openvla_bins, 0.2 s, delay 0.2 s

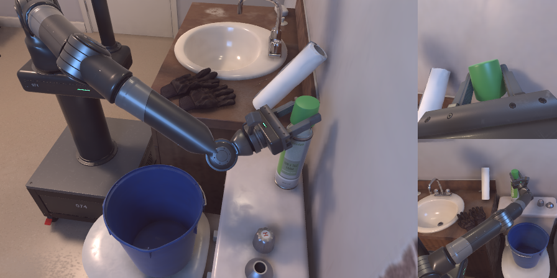R 228 -66 745, 89 -46 -2, 33 67 -67, 52. Camera 1023, 0 -72 -70

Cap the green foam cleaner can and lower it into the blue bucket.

128 134 133 128 128 128 117
